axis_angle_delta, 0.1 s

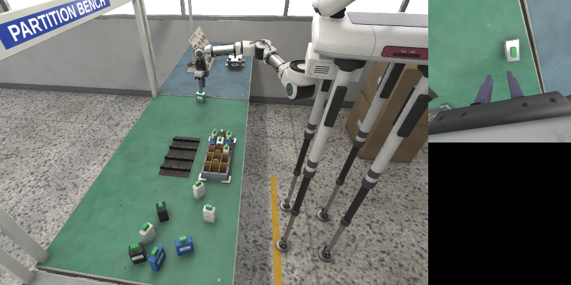R 812 -244 146, -1 0 -100, -4 -100 0, 31. Base. Camera 320 1067 852, 24 -73 -64, -96 -29 -2

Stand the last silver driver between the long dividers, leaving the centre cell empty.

position: 2.3 -3.5 -0.9; rotation: -0.08 -0.08 -0.99 5.0
base: 0.0 0.0 0.0
